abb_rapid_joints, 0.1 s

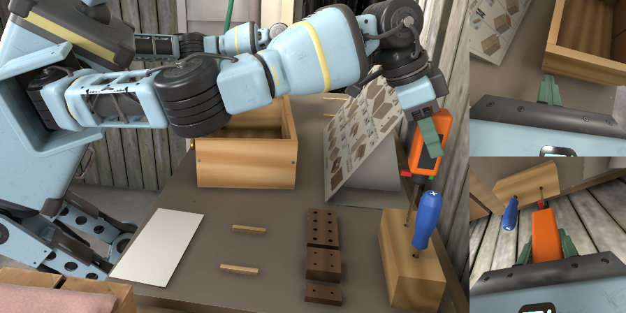R joints 137 50 -88 54 76 -83 31, 687 -535 267, 42 -21 -88, 45 89 1, 42. L joints 110 20 -61 50 102 -93 105, 649 114 129, -15 -59 -79, -97 25 0, 0. Torso joints 345. Base. Camera 242 -1042 551, 19 87 -46, 98 -22 0
T_ROB_R: MoveAbsJ [136.9,49.8,-87.8,54.5,75.9,-82.8,30.7], vmax, fine, tool0;
T_ROB_R: g_MoveTo 41.8;
T_ROB_L: MoveAbsJ [109.8,19.9,-60.9,50.2,101.9,-92.5,105.2], vmax, fine, tool0;
T_ROB_L: g_MoveTo 0.0;
Set_torso [344.6];
Set_base [0.0,0.0,0.0];

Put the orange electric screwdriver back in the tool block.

T_ROB_R: MoveAbsJ [136.0,50.3,-87.9,55.5,75.4,-82.2,31.3], vmax, fine, tool0;
T_ROB_R: g_MoveTo 32.2;
T_ROB_L: MoveAbsJ [109.7,20.0,-60.9,50.3,101.9,-92.5,105.3], vmax, fine, tool0;
